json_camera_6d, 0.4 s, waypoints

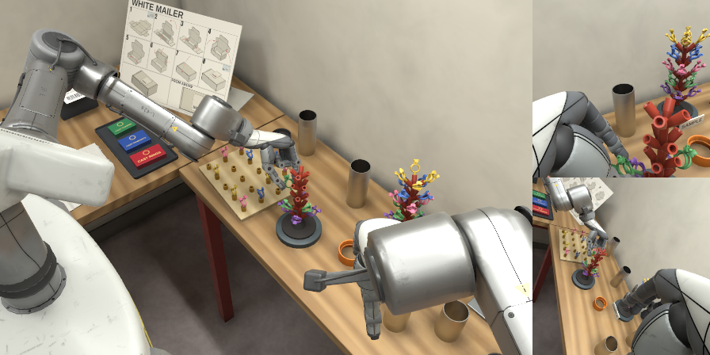R 132 143 659, 3 71 71, 10 -71 70, 104, tips 9 -10 133, 25 112 135, 7 113 135, -11 113 131. L 51 7 1159, 32 89 33, -84 43 -33, 8, tips 16 -33 134, 17 -66 136, 7 -48 70, -11 -46 62. Base. Camera 960, -3 -71 -71
{"right": {"position": [0.132, 0.143, 0.659], "rotation": [-0.994, -0.050, 0.098, 0.104, -0.706, 0.701], "gripper": 0.104, "thumb": [0.009, -0.010, 0.133], "index": [0.025, 0.112, 0.135], "middle": [0.007, 0.113, 0.135], "ring": [-0.011, 0.113, 0.131]}, "left": {"position": [0.051, 0.007, 1.159], "rotation": [0.433, 0.169, -0.885, -0.842, 0.427, -0.330], "gripper": 0.008, "thumb": [0.016, -0.033, 0.134], "index": [0.017, -0.066, 0.136], "middle": [0.007, -0.048, 0.070], "ring": [-0.011, -0.046, 0.062]}, "base": [0.000, 0.000, 0.000]}

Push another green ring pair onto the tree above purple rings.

{"right": {"position": [0.132, 0.143, 0.659], "rotation": [-0.994, -0.049, 0.099, 0.104, -0.706, 0.701], "gripper": 0.104, "thumb": [0.009, -0.010, 0.133], "index": [0.025, 0.112, 0.135], "middle": [0.007, 0.113, 0.135], "ring": [-0.011, 0.113, 0.131]}, "left": {"position": [0.053, 0.010, 1.160], "rotation": [0.433, 0.163, -0.887, -0.841, 0.427, -0.332], "gripper": 0.000, "thumb": [0.015, -0.041, 0.132], "index": [0.018, -0.058, 0.134], "middle": [0.007, -0.048, 0.070], "ring": [-0.011, -0.045, 0.062]}, "base": [0.000, 0.000, 0.000]}
